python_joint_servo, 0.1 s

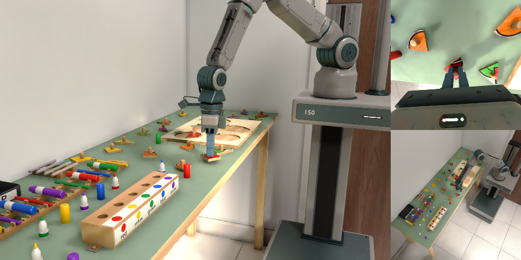R joints 46 51 13 98 -19 32 53, 486 -318 33, 0 0 -100, -96 -26 0, 11. Torso joints 535. Base. Camera 1512 69 369, -89 -38 -24, -39 92 1
arm.servo_j([0.801, 0.897, 0.220, 1.719, -0.333, 0.558, 0.927])
arm.gripper.move(0.011)
torso.move(0.535)
base.move(0.000, 0.000, 0.000)

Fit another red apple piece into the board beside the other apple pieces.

arm.servo_j([0.857, 0.834, 0.251, 1.744, -0.335, 0.602, 0.844])
arm.gripper.move(0.000)
